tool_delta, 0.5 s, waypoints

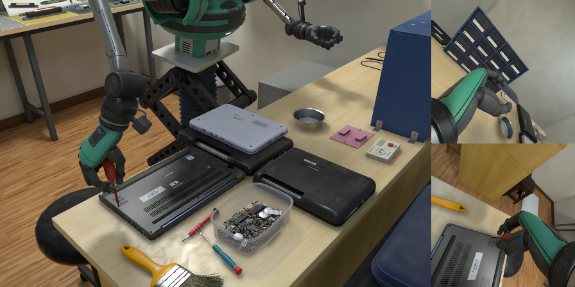R -234 495 673, 13 97 20, -84 21 -50, 9, tips 16 33 124, 24 58 125, 6 56 125, -10 43 56, -22 42 51. L 365 377 1315, -19 2 -98, -98 3 20, 42, tips 15 -18 124, 23 -75 126, 6 -75 125, -10 -40 66, -21 -39 60. Base. Camera 584, -1 51 86, 100 2 0

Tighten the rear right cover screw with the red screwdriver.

R500500505502503515492t503521493i498489496m500494497r500500500l500500500 L500500502500500500501t500500500i500500500m500500500r500500500l500500500 B500501500
